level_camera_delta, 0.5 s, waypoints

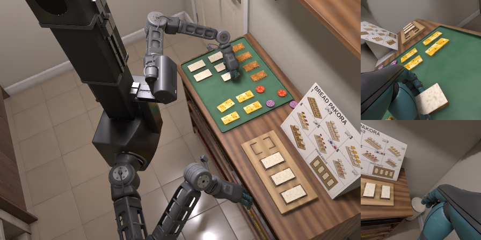R 4 1270 449, 0 100 0, 98 0 -21, 96, tips 15 -12 123, 21 106 124, 4 106 125, -13 107 122. L 47 1583 1260, 0 100 0, -42 0 91, 43, tips 15 -18 124, 24 -75 125, 6 -76 124, -10 -41 61. Base. Camera 2404, -12 84 53, 99 14 0

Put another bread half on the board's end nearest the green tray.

R500500500 L518462433500500500485t501497500i500504500m500501500r500499497 B500500500
